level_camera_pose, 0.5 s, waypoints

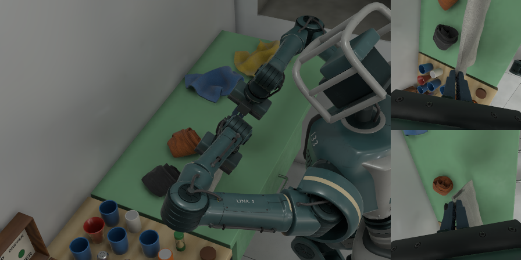R 17 1202 1319, -44 87 23, 77 50 -39, 4. L -76 1205 1120, -44 87 21, 78 49 -39, 4. Base. Camera 2174, -6 68 73, 100 8 0
R504800580456587523577550461004 L481801530456587521578549461004 B500500500

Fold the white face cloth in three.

R504801580456587522577549461000 L481801530456587521578549461000 B497507505
